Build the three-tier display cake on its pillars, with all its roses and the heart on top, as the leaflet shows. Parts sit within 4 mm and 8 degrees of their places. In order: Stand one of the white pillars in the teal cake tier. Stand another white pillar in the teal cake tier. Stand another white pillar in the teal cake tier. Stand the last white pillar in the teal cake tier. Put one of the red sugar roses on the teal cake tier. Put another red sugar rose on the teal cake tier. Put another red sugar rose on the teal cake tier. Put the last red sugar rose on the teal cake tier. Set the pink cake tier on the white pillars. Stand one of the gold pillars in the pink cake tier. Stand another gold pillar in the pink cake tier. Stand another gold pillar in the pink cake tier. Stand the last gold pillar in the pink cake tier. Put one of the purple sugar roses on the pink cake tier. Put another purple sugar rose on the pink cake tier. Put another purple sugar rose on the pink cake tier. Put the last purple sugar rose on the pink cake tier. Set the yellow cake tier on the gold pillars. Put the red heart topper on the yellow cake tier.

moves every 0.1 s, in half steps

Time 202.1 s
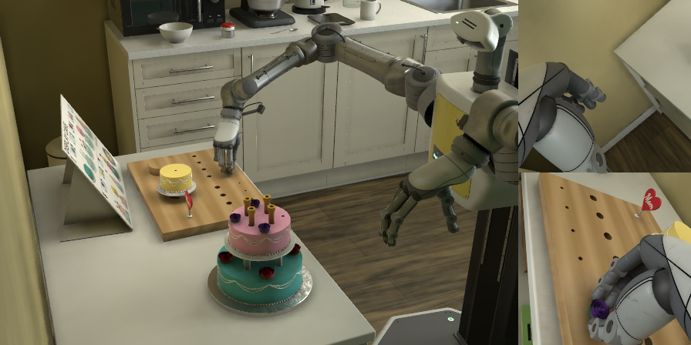C526 R476723705500600500470500405019t515532634i525567635m507567635r489543569e554641764 L568648493500600500597500523104t509510633i525388635m506387635r489387631e675622494

Rt501511497r500500497
Rt501511497i499493498m499494498r500500497
Rt500511497r500500497
R502494500t500510497r500500497
R502482500t500510497r500501497
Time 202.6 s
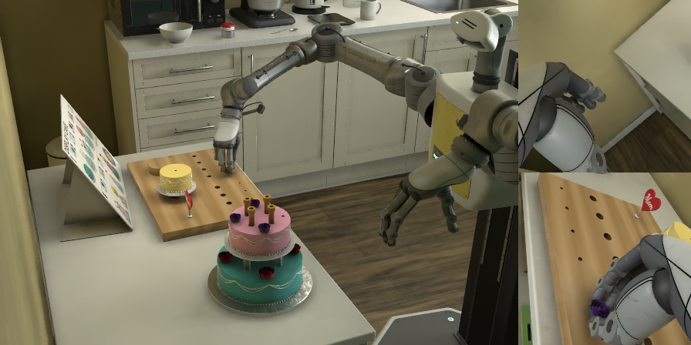C526 R476722705500600500470500405016t516533633i525566635m506565634r490543565e554641764 L568648493500600500597500523104t509510633i525388635m506387635r489387631e675622494

R502470502t500510498r500501497
R502460500t500510498r500501497
R502454496500496500500t500510498
R508444481500492500500t500511497r500501498e495478491
R512436461500488500500t500511497i499493498r500502499
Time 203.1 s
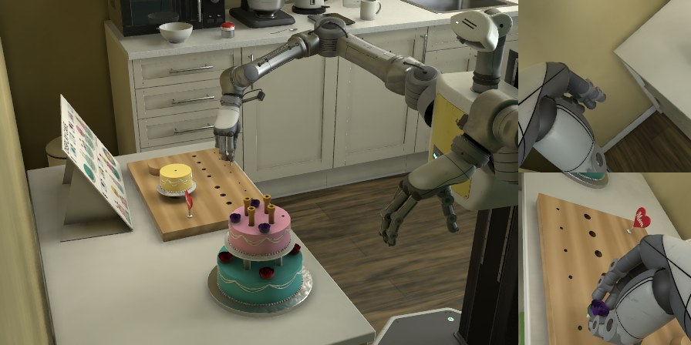C526 R477710702500600500474500404015t516534634i525565635m506565634r489545561e556637765 L568648493500600500597500523104t509510633i525388635m506387635r489387631e675622494

R518436437500486500500t500511497
R524440418500486500500t499510497
R527448408500486500500t499511497
R529456404500488500500t499511497e473478467
R527460404500490500500t499511497
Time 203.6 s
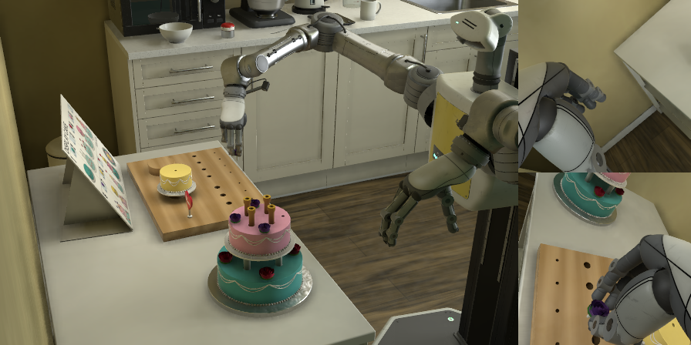C526 R483696679500600500486500401015t516534634i525565635m506565634r489546561e551631759 L568648493500600500597500523104t509510633i525388635m506387635r489387631e675622494

R529462402498490500500t499510497
R530466400498488500500t499510497
R529468402500486500500t499510497e463486450
R530470400500486500500t499510497e461484444
R530468400498486500500t498510497e462486440
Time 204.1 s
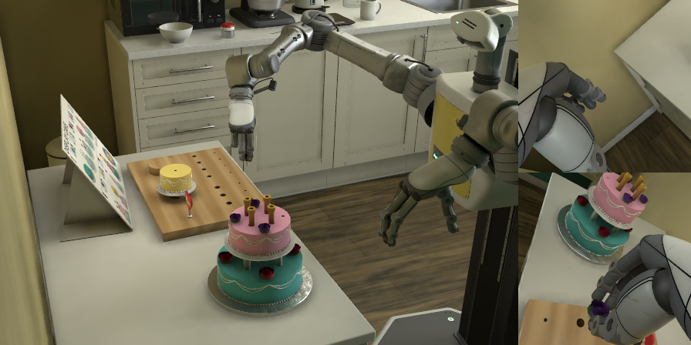C526 R490688654500600501496501400015t516534634i525565635m506565634r489546561e542627747 L568648493500600500597500523104t509510633i525388635m506387635r489387631e675622494

R529468402498486500500t498510497e462488436
R529468402498484500500t498510497e462490432
R529468402498484500500t498510497e465490428
R529468402498486500500t498510497e467490425
R529470402500486500500t498510497e471488421
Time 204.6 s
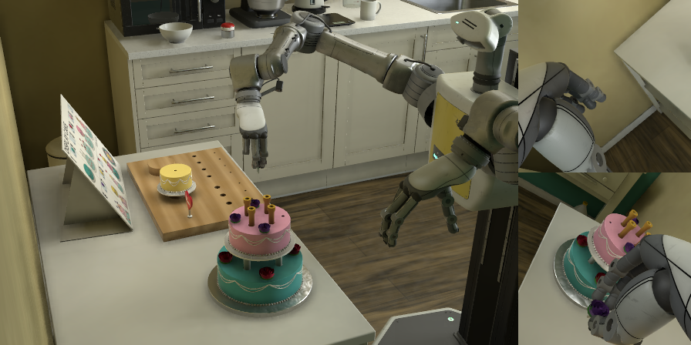C526 R498679624500600500512500401015t516534634i525565635m506565634r489546561e533623728 L568648492500600500597500523104t509510633i525388635m506387635r489387631e675622494

R527468404500486500500t498510497e474488417
R529470404498488500500t498510497m501496499e478490416
R529470402498488502500t498510497e482492414
R529472402498488502500t497510497e485494408
R529476402498488500500t497511497i499494499e489496405
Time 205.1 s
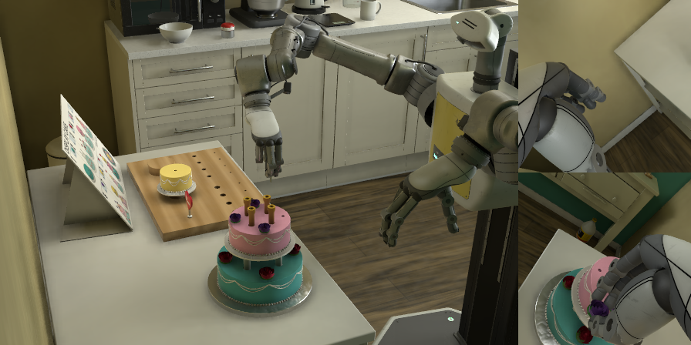C526 R506671596500600500524500403015t516534634i525565635m507565635r489546561e527620704 L568648492500600500597500523104t509510633i525388635m506387635r489387631e675622494

R530484400498488500500t497511497e493500401
R529492402498488502500t497510497
R526508418500486502500t497510497
R520522438498486500500t497510497
R511528467498490500500t497510497
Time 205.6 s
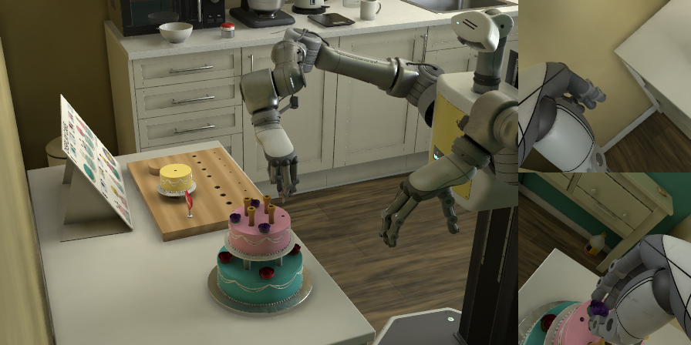C526 R512672574501600501535500406015t516534634i525565636m507565635r489546561e526623680 L568649492500600500597500523104t509510633i525388635m506387635r489387631e675622494

R505524488498492502500t497510497
R502512500t497510497
R502502502t497510497
Rt497510497
Rt497510497
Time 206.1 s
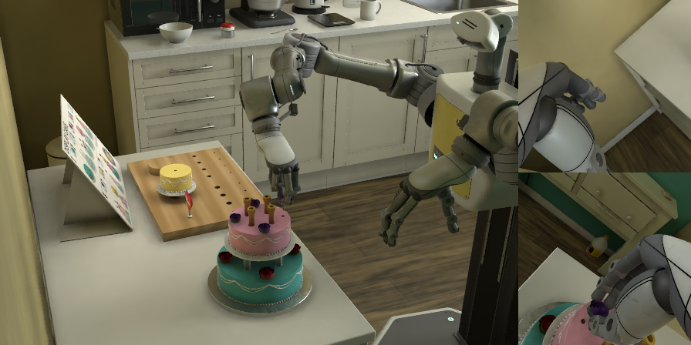C526 R512676572500600500538500408015t516534634i525565636m507565635r489546561e526625678 L568648493500600500597500523104t509510633i525388635m506387635r489387631e675622494

Rt497510497
Rt497510497
R501498506t497510497
Rt497510497
Rt497510497
Rt496510497
Rt496510497
Rt496510497
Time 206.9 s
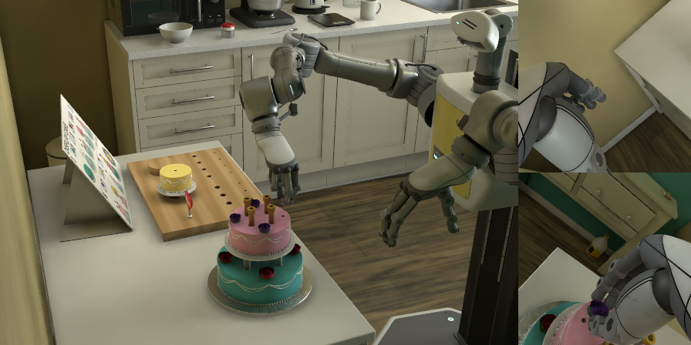C526 R512676573500600500538500408014t516534634i525565636m507565635r489546561e525625679 L568648492500600500597500523104t509510633i525388635m506387635r489387631e675622494

R502504502t496510497e501500492
R500516500t496510497e499506490
R500522500t496510497
R500524502t496510497
R502524504t496510497
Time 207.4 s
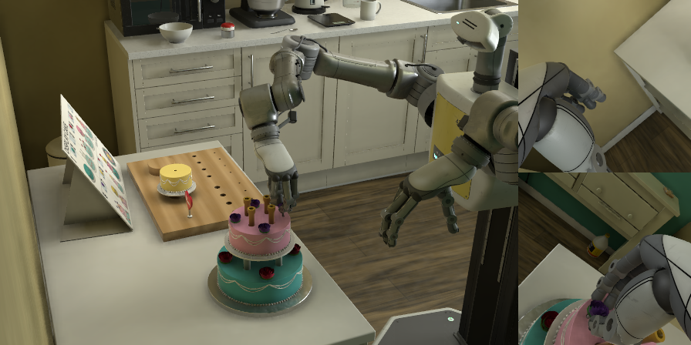C526 R512680572500600500538500408014t516534634i525565636m507565635r489546561e525627678 L568648492500600500597500523104t509510633i525388635m506387635r489387631e675622494

R502522504t496510497
R502516504t496510497
Rt496510497
Rt496510497
Rt496510497
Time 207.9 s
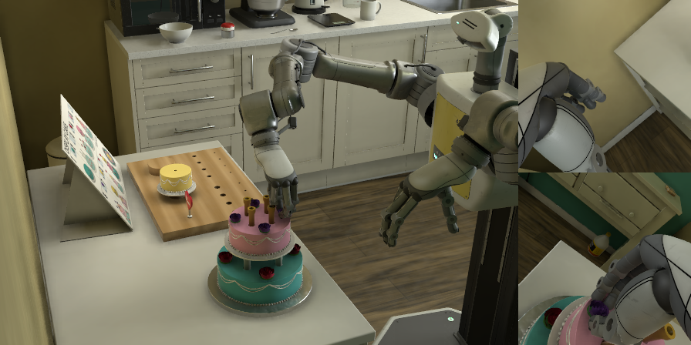C526 R512684573500600500538500408014t516534634i525565636m507565635r489546561e524629679 L568648492500600500597500523104t509510633i525388635m506387635r489387631e675622494

R502498502t496510497
Rt498505499i500497499m500498499
R502500502t500499500i500499500m500499500
Ri500501500m500501500
hold
R502500502t500500499i500502500m500502500
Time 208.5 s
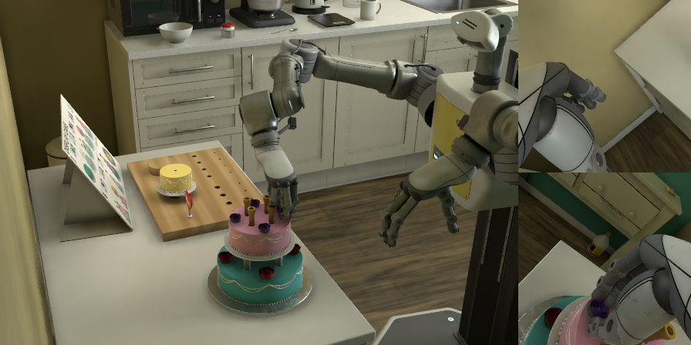C526 R512684573500600500538500408018t516532634i526566636m507566635r489546561e524629679 L568648492500600500597500523104t509510633i525388635m506387635r489387631e675622494

Rt500499500
Rt499496500i499505500m500506500
Rt498491501i500510500m500510500r500498505
R502490502t498489500i500512499m500512500r500499506
R502472502t498489500i500512500m500511500r500499506
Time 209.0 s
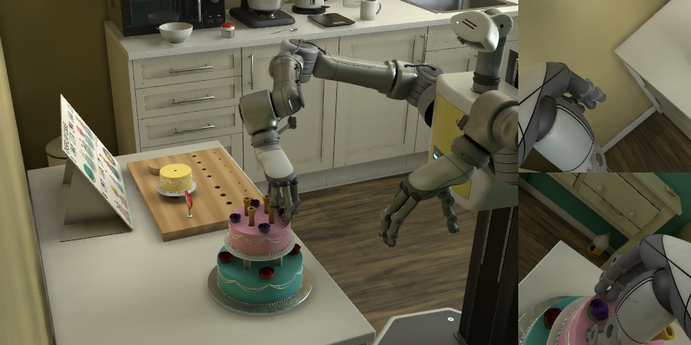C526 R512683573500600500538500408040t514522634i525578635m507578635r489545566e524629679 L568648492500600500597500523104t509510633i525388635m506387635r489387631e675622494

R501452506500504500500t498489500i500511500m499511500r500499505e508472499
R497438512500508500500t498489500i500510500m499511500r500499504
R483436529500514500500t498489500i500510500m500511500r500499503
R463442553500522500500t498489500i500511500m500511500
R449460573500524498500t498489500i500511500m500510500e505476557
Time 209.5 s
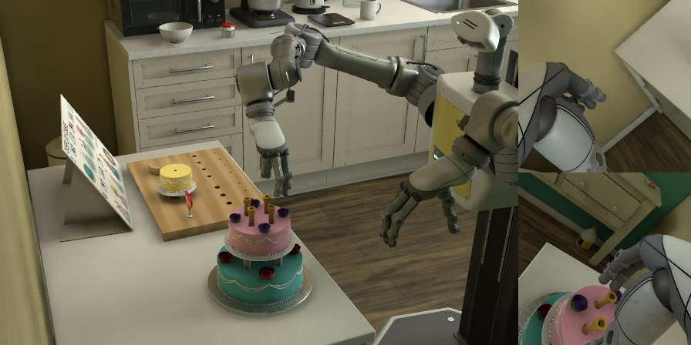C526 R507670578500600500528500404072t511506634i525594636m507594635r490543571e526621685 L568648492499600500597500523104t509510633i525388635m506387635r489387631e675622494

R440484585500520498500t498489500i500510500m500510500e502490560
R438500586500518500500t498490500i500510500m500510500
R438514586502518500500t499491499i500509500m500511500
R440520585502516500500m500509500
R440524585500516500500i500504499m500505500e499516550
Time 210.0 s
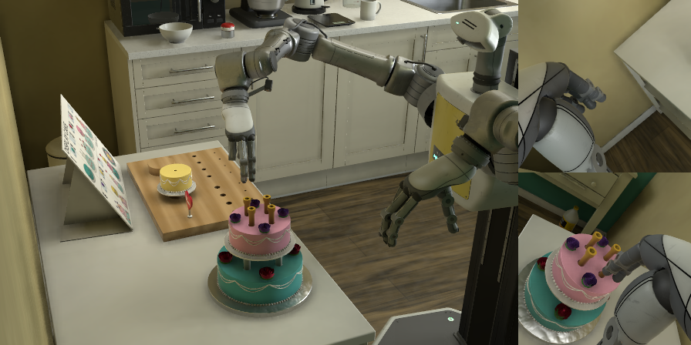C526 R488671603501600500509500400104t509490633i525611635m507612635r490543571e526622703 L568648492500600500597500523104t509510633i525388635m506387635r489387631e675622494

R440526585500516500500e503514549
R442526585500518502500e504514547
R440528585502518502500
R440526583502518500500
R440528583500518500500
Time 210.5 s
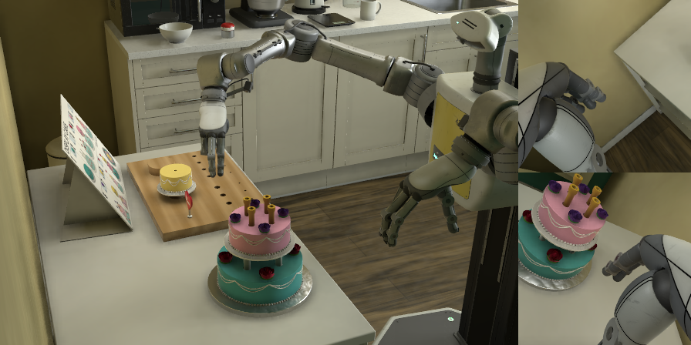C526 R471679626501600500492500400104t509490633i525610636m507613635r490543571e528626716 L568648493500600500597500523104t509510633i525388635m506387635r489387631e676622494

R440528585500518500500e503520530
R440526585500516500500e502518522
R440526585500514502500e500522518
R442530585502512502500e497526512
R440530583502512500500e497528506
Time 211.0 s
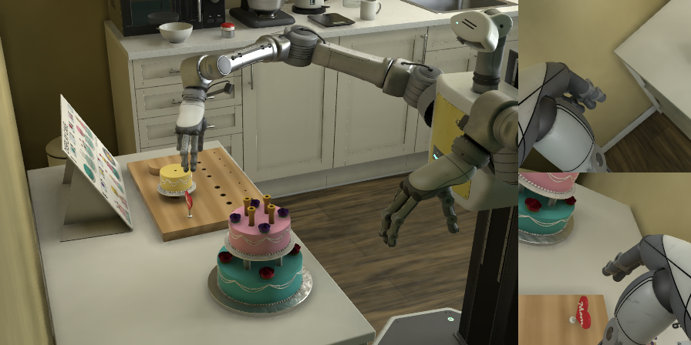C526 R454687648501600500479500402104t509490633i525610636m507613635r490543571e528632724 L568648493500600500597500523104t509510633i525388635m506387635r489387631e676622494

R442534583500514500500e492532501
R442538581500516502500e492534499
R449538573500516502500e490532495
R458540560502514500500
R472536542502514502500
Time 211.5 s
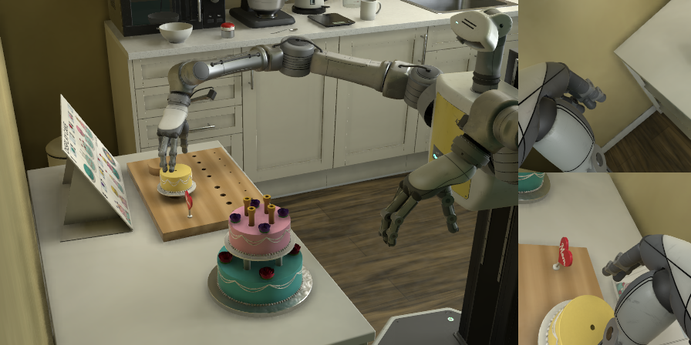C526 R440698667501600500465500406104t509490633i525610636m507613635r490543571e527640724 L568648493500600500597500523104t509510633i525388635m506387635r489387631e676622494

R486530521502512502500
R497516510
R502506502500502500500
hold
hold
hold
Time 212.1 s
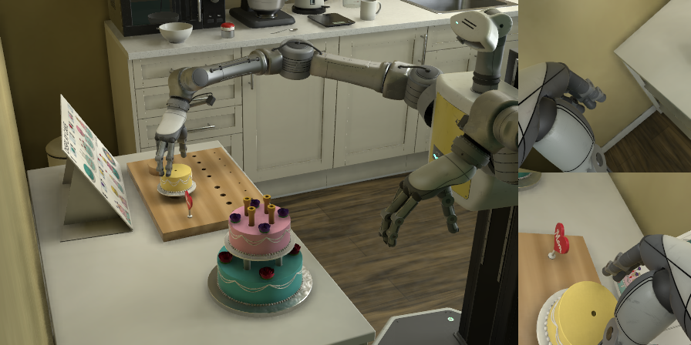C526 R439701669501600500461501408104t509490633i525610636m507613635r490543571e527642725 L568648493500600500597500523104t509510633i525388635m506387635r489387631e676622494

hold
hold
R504498500
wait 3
R500510502
R498520502498500502500
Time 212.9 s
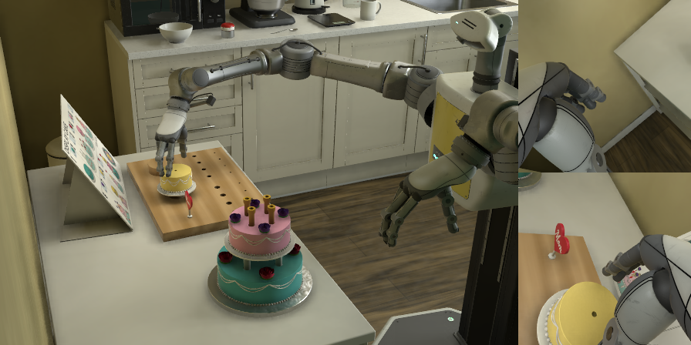C526 R439702669501600500461501408104t509490633i525610636m507613635r490543571e527643725 L568648493500600500597500523104t509510633i525388635m506387635r489387631e676622494

R498528502
R500528502
R502524502
R502516502
hold
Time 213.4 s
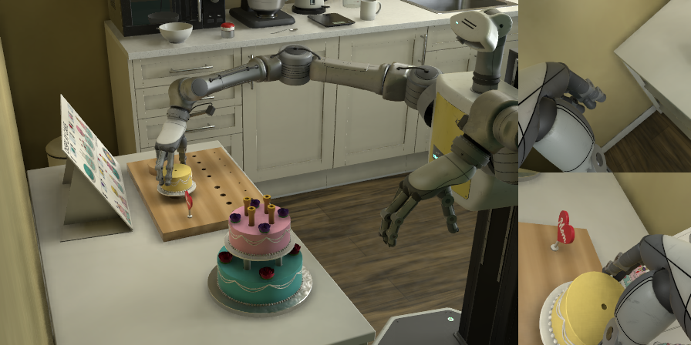C526 R438709669500600499461500408104t509490633i525610636m507613635r490543571e526647724 L568648493500600500597500523104t509510633i525388635m506387635r489387631e676622494

hold
hold
R504502500t501506501i500499500m500497500
R506504501502498502500t501509501i500496500m500493500
Rt502511501i500493500m500490500
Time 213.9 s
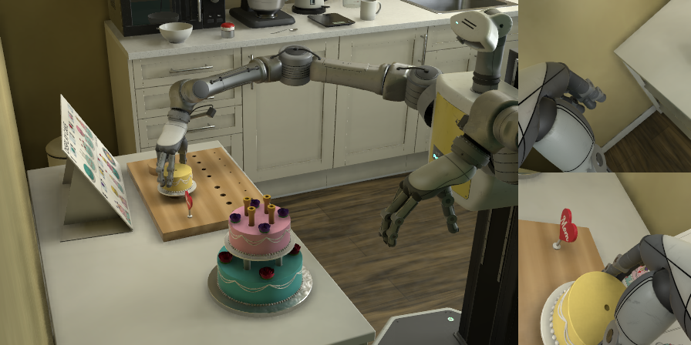C526 R439710669499600500462500408094t510496634i525605637m507607635r490543571e526647725 L568648493500600500597500523104t509510633i525388635m506387635r489387631e676622494

R502500502500500500500t500499500i501506498m500489500
R502500502t499500500m500501500
Rt500507500i500502500m500499500
Rt501515501i500494502m500496500r500500497
Rt500516501i499492502m500493500
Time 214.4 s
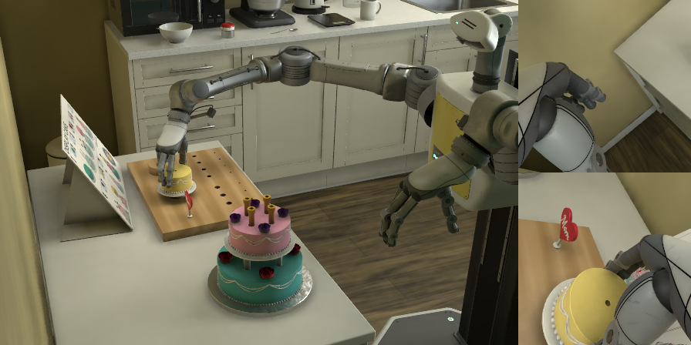C526 R439710669499600500462500408087t511502634i526608636m507603635r490543570e526647725 L568648493500600500597500523104t509510633i525388635m506387635r489387631e676622494

Rt500513501m500493500r500500497
Rt500513500m500492500r500500497
Rt500513500i500496501r500500497
Rt500513500r500500497
Rt500513501r500501497
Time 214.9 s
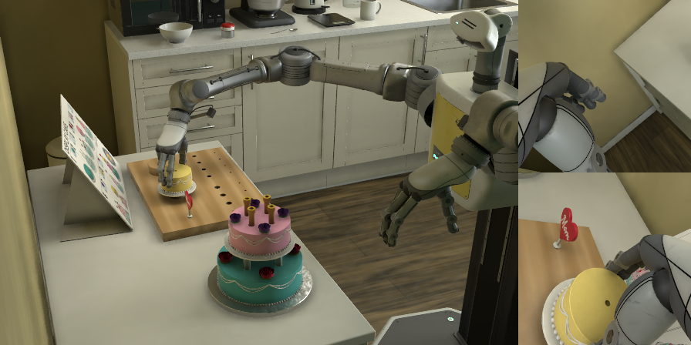C526 R439710669499600500462500408086t511503634i526607636m507602636r490543565e526647725 L568648493500600500597500523104t509510633i525388635m506387635r489387631e676622494

R502494502t500513501r500501497
R502482502t500513501r500501497e499490492
R504466500t500513500e497480492
R506444497500502500500t500513500r499501499e502472496
R509428491t499513500r499502499e504468496
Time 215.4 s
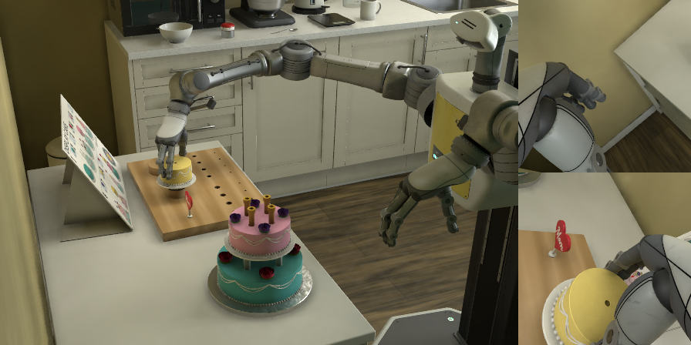C526 R439702668500600500461500408086t511502634i526606636m507602636r489545561e527643725 L568648493500600500597500523104t509510633i525388635m506387635r489387631e676622494

R516418479500502500500t499513501e506460497
R525418466500504500500t499513501e508454499
R533424453500504500500t499513501e510452497
R538432441500504500500t499513500
R542444436500504500500t499513500
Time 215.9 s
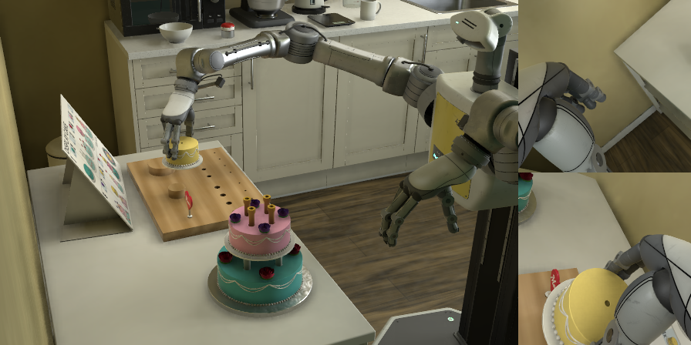C526 R447682656499600501458500409086t511502635i526606636m507602636r489547560e530630726 L568648493500600500597500523104t509510633i525388635m506387635r489387631e676622494

R545452430498504500500t499513500
R547460428t499513500e504466480
R549466426500502500500t499513500
R549472424500504500500t499513501
R550474422t499513501
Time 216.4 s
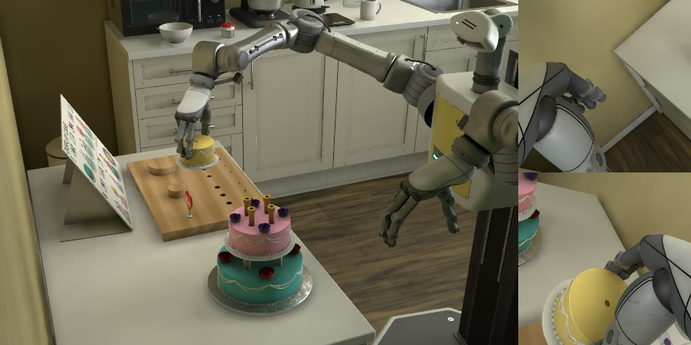C526 R459673635499600501455500411086t511502634i526606637m507602636r489547560e531620721 L568648492500600500597500523104t509510633i525388635m506387635r489387631e675622494

R552476423498502500500t499513501m500493500e499470464
R551478425498504500500t499513500
R552478423t499513500
R550478422500504500500t499513500
R550476422t499513500e503470448
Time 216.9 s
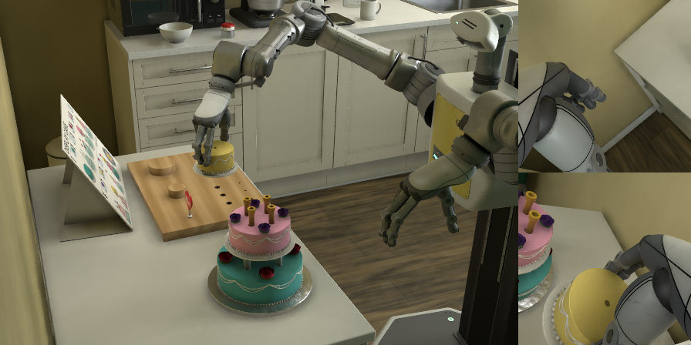C526 R473667613500600500452500413086t511502634i526606636m507602636r489547560e532612711 L568648492500600500597500523104t509510633i525388635m506387635r489387631e675622494

R549476424498504500500t499513500
R551476425t499513500
R551478425500502500500t499513501
R549480424t499513501e506476436
R550482422500502500500t499513501e510476433
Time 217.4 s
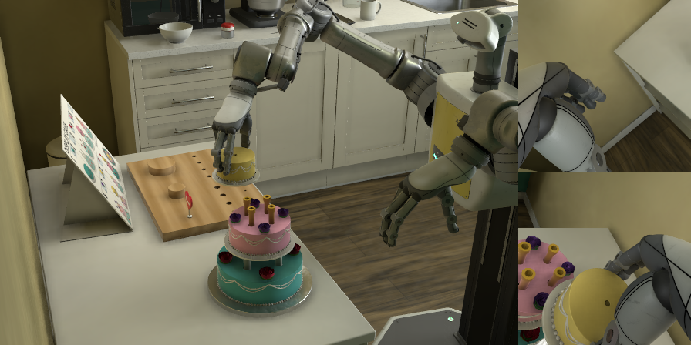C526 R485662593500600500450500413086t511502634i526606637m507602636r489547560e533605697 L568648493500600500597500523104t509510633i525388635m506387635r489387631e675622494

R552482421498504502500t499513500
R552486423t499513500
R547496430498502500500t499513500
R540504438500504500500t499513500e510494437
R528512458t499513500e509496453
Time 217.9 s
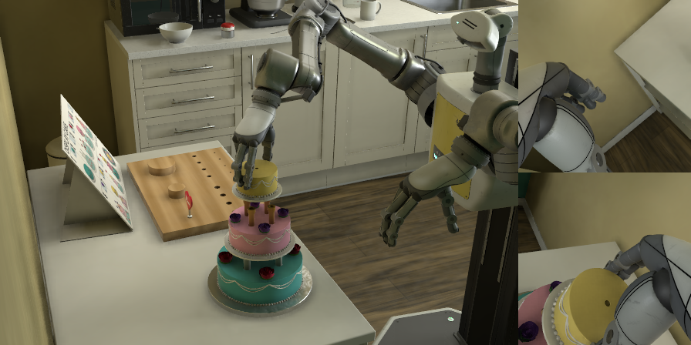C526 R497661573500600500447500415086t511502634i526606636m507602636r489547560e536601680 L568648492500600500597500523104t509510633i525388635m506387635r489387631e675622494

R516514479498502500500t499513500
R508510497t499513501
Rt499513501
R502498504t499514501
Rt499514500i500497501
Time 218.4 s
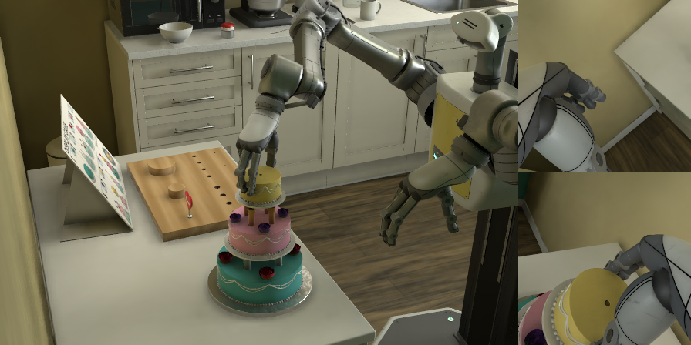C526 R499663570500600500446500416086t511503635i526607636m507602636r489547560e537601677 L568648493500600500597500523104t509510633i525388635m506387635r489387631e675622494

R502498502t499513500
R500502504t499513500
R497508506t499513500i499494501
R497510506t499514500
R500510504t499514501
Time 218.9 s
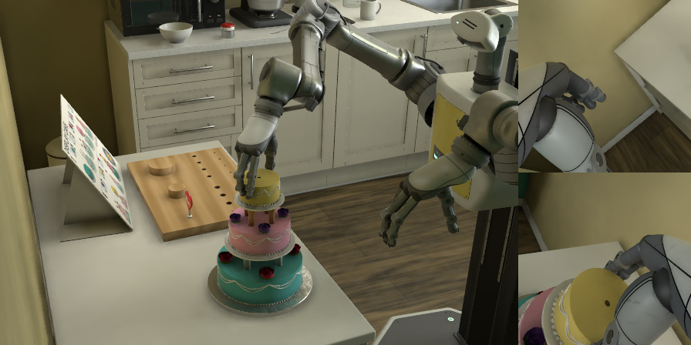C526 R498665570500600500446500416085t511503634i526606636m507602636r489547560e536602677 L568648493500600500597500523104t509510633i525388635m506387635r489387631e675622494

R502510502t499513500i500497500
R502510502t499513500
R502506504t499513500
Rt498513501m500492500
Rt498513501
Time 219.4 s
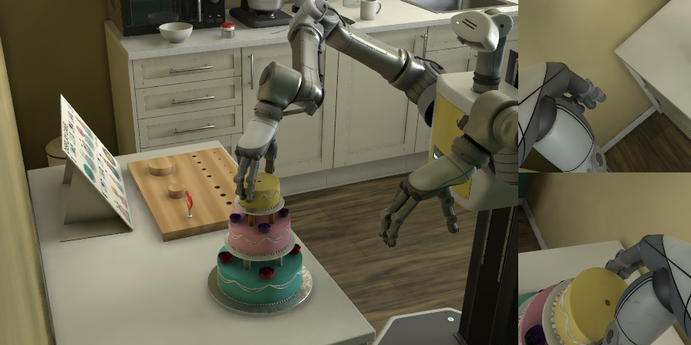C526 R498668570500600500446500416084t511503635i526605636m507602636r489547560e536603677 L568648492500600500597500523104t509510633i525388635m506387635r489387631e675622494

R502498502t498513500
R502500502502500500500t499510500i500499501m500494500
Rt500503500i500499500m500498500
R502502502t500499500i500499500m500501500
Ri500499500
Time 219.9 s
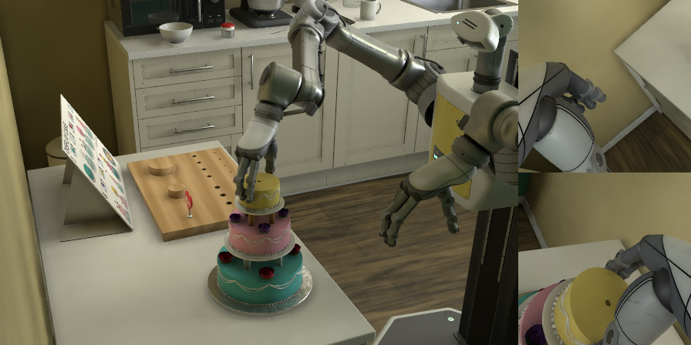C526 R498668570500600501446500416086t511502634i526605636m507603635r489547560e536603677 L568648492500600500597500523104t509510633i525388635m506387635r489387631e675622494

Rt500499500i500501500m500501500
Ri500502500m500501500
Rt500498500i500503500m500503500
Rt499492499i500504499m500507500r500499503
Rt499491499r500499505
Ri500502500m500504500r500499506
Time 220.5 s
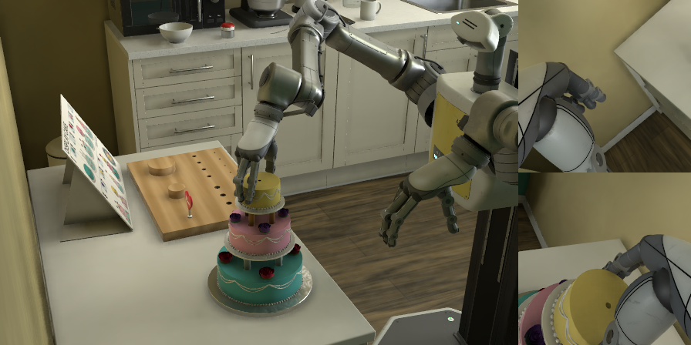C526 R498668570500600501446500416099t509494633i526608636m507610636r489546563e535603677 L568648492500600500597500523104t509510633i525388635m506387635r489387631e675622494

R502496502i500505499r500499506
R502486502r501499505
R504476502r501498504
R504466504
R502462504i500501500
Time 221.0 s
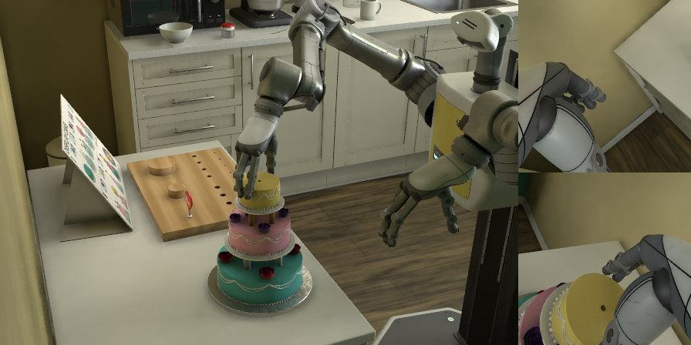C526 R498664570500600501446500416104t509491633i526611635m507611636r490543571e536602677 L568648492500600500597500523104t509510633i525388635m506387635r489387631e675622494

R502466502e509488495
R502478502
R502488502
Ri500499500
hold
